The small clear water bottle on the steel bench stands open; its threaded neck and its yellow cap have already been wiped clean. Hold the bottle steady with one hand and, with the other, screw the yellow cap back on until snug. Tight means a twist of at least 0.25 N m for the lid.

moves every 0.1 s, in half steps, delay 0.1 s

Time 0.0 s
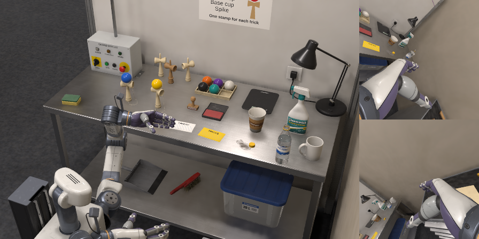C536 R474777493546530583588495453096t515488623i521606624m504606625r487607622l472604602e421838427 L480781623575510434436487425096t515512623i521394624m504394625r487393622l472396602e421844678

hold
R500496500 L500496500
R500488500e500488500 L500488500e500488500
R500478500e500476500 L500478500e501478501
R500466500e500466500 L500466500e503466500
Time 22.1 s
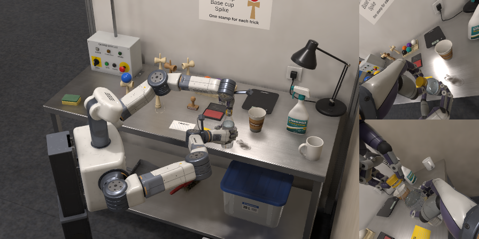C536 R555849705541529587591500458053t516513624i521581625m504581625r488581622l473575609e516813597 L555824706500600501478501402024t516473624i524435625m507435624r490457556l478458551e474784708

Rt500539489m501487497l500501500 L502506501497604501500
L500506500500606500500
L502506501500606500500e447532567
L502506501498604499500t500484496
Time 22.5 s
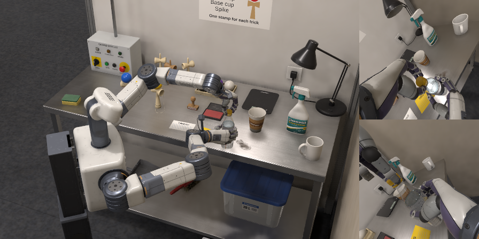C536 R555849705541529587591500458053t516513624i521580625m505581625r488581622l473576609e516813597 L555824706500600501417500445024t517473624i524434625m507434624r490457556l478458551e461786726

L502506501497604501500
L502506501500604500500
L501506503500602500500e505542512
L501506503499600502500
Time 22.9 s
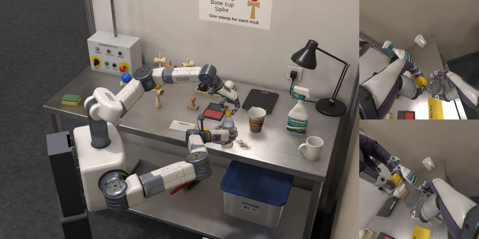C536 R555849705541529587591500458053t516513624i522580625m505581625r488581622l473576609e516813597 L555824706500600501402500518024t516473624i524434625m507434624r490457556l478458551e456794735

L502506501499600502500
L503506502497594501500
L502506501497586501500
L502506501500578500500t499484496m500506499
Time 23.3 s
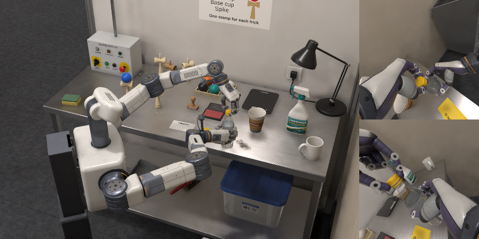C536 R555849705541529587591500458053t516512624i522580625m505581625r488581622l473576609e516813597 L555824706501600501436500577024t516473624i524434625m507434624r490457556l478458551e464801730

L500504500500558500500
L500504500499528502500
hold
hold
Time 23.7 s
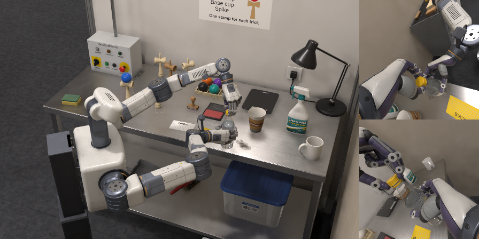C536 R555849705540529587591500458053t516513624i522580625m505581625r488581622l473576609e516813597 L555824706502600500465501593024t514473624i524434625m507434625r490457556l478458551e474800719

Lm500507497
L502504501501496503500t501493498i499504499m500504499
L502504501501490503500t500501500i500499500m500499500
L502504501500478500500t500502500i500497500m500497500e478500531
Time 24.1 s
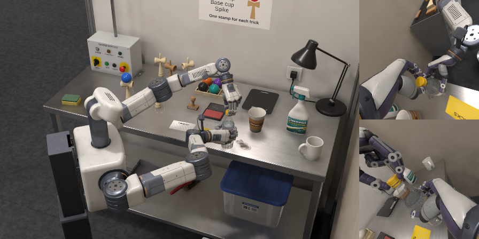C536 R555849705540529587591500458053t516513624i522580625m505581625r488581622l473576609e516813597 L555824706501600500463500593025t514473624i524434625m507434625r490457556l478458551e474800719

L503504504500464500500t500504500i500495500m500495500
L501502503499440502500t501506500i500493500m500493500r500501502l500501502
L502500501498416499500t501505500i500493500m500495500r500501504l500501503
L500500500498404499500i500497500r501503505l501502506e432482556
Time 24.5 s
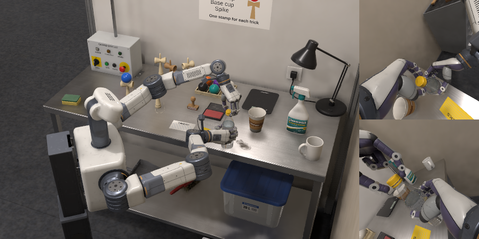C536 R555849705540529587591500458053t516513624i522580625m505581625r488581622l473576609e516813597 L555824706500600501434499575036t514478624i524428625m507428625r490458557l478458552e467801727

L500500500497404498500r500501506l500501503
L501500498498404499500m500501500
L503500499498404499500r500500504l500500502
L503500499498400499500t500499500e497452485
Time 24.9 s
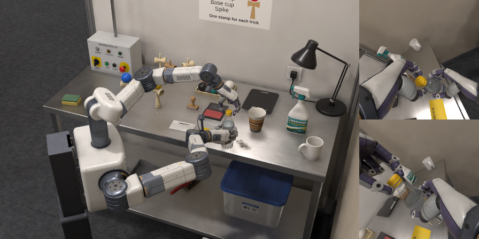C536 R555849705540529587591500458053t516513624i522580625m505581625r488581622l473576609e516813597 L555824706500600500401500514039t515480624i524426625m507426625r490460563l478460556e456796736

L502500501498396499500r500500502
L503500499498390499500l500500502
L503502499497388501500r500500501e549462436
L503500499499386502500
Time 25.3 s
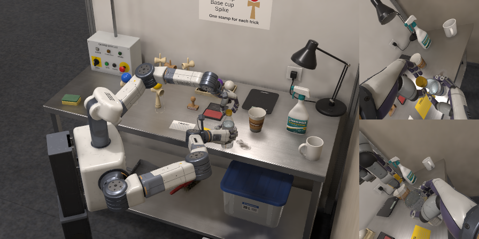C536 R555849705540529587591500458053t516513624i522580625m505581625r488581622l473576609e516813597 L555824706502600499420501440038t515479624i524426625m507427625r490460566l478460558e458787730

L502500501499388502500l501501501
L501500498499398502500e565494412
L501502498499438502500
L501500498501478503500
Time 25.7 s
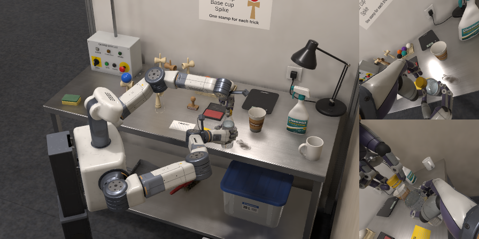C536 R555849705540529587591500458053t516513624i522580625m505581625r488581622l473576609e516813597 L555824706503600499481500402038t515479624i524426625m507427625r490460566l479461560e470783714

L499502502501496503500
hold
Lt500495500i500504500m500505500
L501500498500504500500
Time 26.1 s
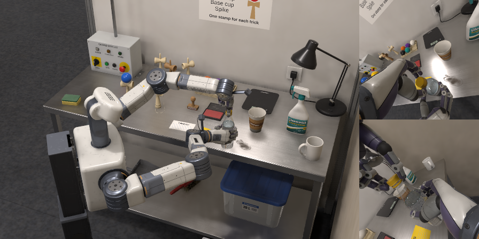C536 R555849705540529587591500458053t516513624i522580625m505581625r488581622l473576609e516813597 L555824706502600500486500401038t515479624i524426625m507427625r490460566l479461560e473783710

L498500499500506500500m500505500
L499498502500506500500t500496500i500504500m500505500
L501500503500508500500t500496500m500505500
L502500501500510500500t500501500i500503501m500505500
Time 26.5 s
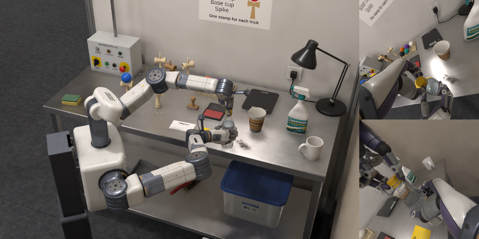C536 R555849705540529587591500458053t516513624i522580625m505581625r488581622l473576609e516813597 L555824706502600500482500402028t515475625i524431625m507433626r490460566l479461560e472783711

L500500500500514500500i500504501m499500500
L500502500500522500500i500504500
L502502501500538500500t500498499i500502499m500502499
Rt502539489l500499500 L502502501500568500500t500488497i499505498m500507498r500500498l500500499e457502554
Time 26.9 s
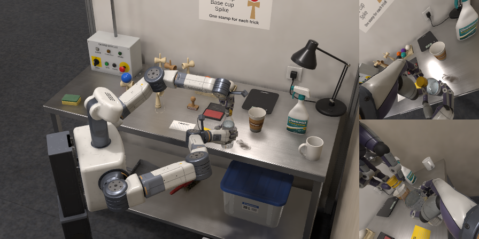C536 R555849705540529587591500458053t516513624i522580625m505581625r488581622l473576609e516813597 L555824706502600500468500405028t515477625i524434626m506434626r490460566l479461560e470782714

L500502500500596500500t501483496i499507498m500509497r500500497l501500497
L497502501500610500500t500486497m500507498
L499502502501610498500t500484496i499509498m500507497r500500497e446532568
L500502500501608498500t501483495i498511497m500509496r500500497l500500497
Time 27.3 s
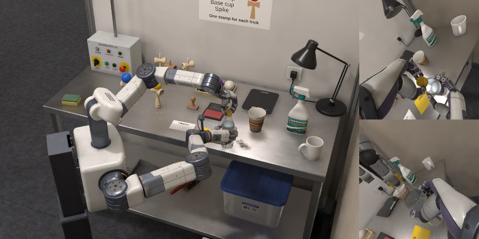C536 R555849705541529587591500458053t516513624i522580625m505581625r488581622l473575609e516813597 L555824706501600500415501448024t516474624i524433626m506436625r490460563l479461557e460786728

L501502498501602498500t501479494i498513496m499511495
L500500500501586498500t502477493i498514496m499513495r500500497
L500500500501568498500t502476493i498515496r500500497l500499498
L500500500500558500500i498515495l501499498
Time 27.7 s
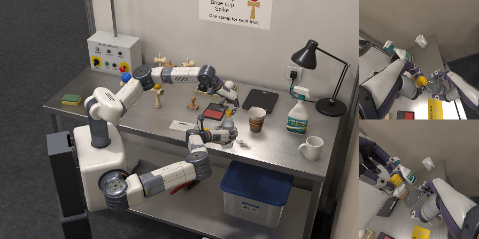C536 R555849705541529587591500458053t516512624i522580625m505580625r488580622l473575609e516813597 L555824706502600500401502513023t516473624i524433626m506437625r490460560l479461554e454794736

L500500500499558502500t500477492r500499498l500499498e515518494
L500502500499558502500
L500502500500558500500t496477492i498516495r499499498l500499499
L501502498500558500500
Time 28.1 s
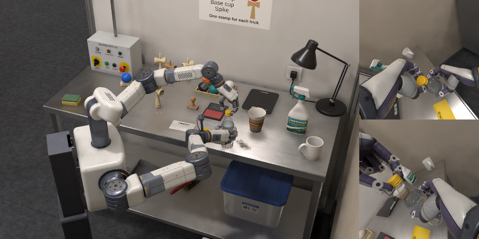C536 R555849705541529587591500458053t516512624i522580625m505580625r488580622l473575609e516813597 L555824707502600500414502552022t521472624i524433626m505438625r490459558l479460552e457798736

L499502497500558500500t492477492m501510495r500499499l500499499
L499502497501550503500
L498502499501540503500t489477492r500498499
R502500501500500500500 L502502501500496500500t490477492m500507497
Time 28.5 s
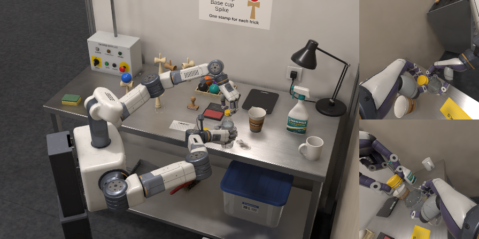C536 R555848705541529586590499457053t516512624i522579625m505580625r488580621l473575609e516813597 L555824707503600500439502579021t521472624i524432626m506440624r490459557l478459551e464801730

hold
L496500503
hold
hold
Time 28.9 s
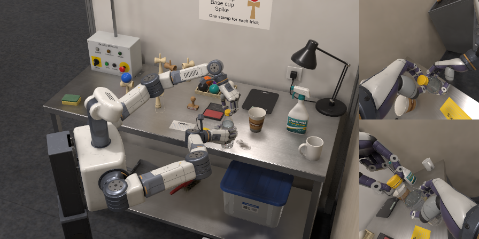C536 R555848705542529586590499457053t515512624i521579625m505580625r488580622l473575609e515813598 L555824707503600500435502576021t518472624i524432626m506440624r490457556l478458551e463801731

L499500497500496500500t495482494i499514496m500505497
L499500497500492500500t497493498i500505499m500502499
L497500496498480499500t500501500i500499500m500499500
L497500496497466501500t500503500i499497500m500497500
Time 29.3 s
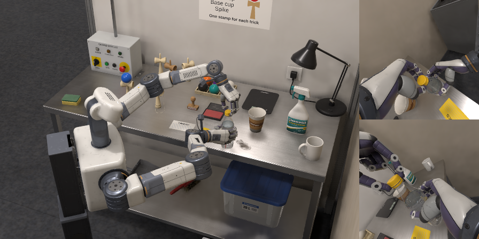C536 R555848705542529586590499457053t515512624i521579625m505580625r488580622l473575609e515813598 L555824706503600500431502572022t518473624i524432626m506439624r490457556l478458551e463801731

L497500496497446501500t501504500i500495500m500495500e466484525
L499500497497428501500t499507500i500492500m500488500r500502503l501502502
L499500497497418501500t499507500i500496500m500488500r500502506l501502506
L499500497498422499500t498503500i500499500r500502506l500501504
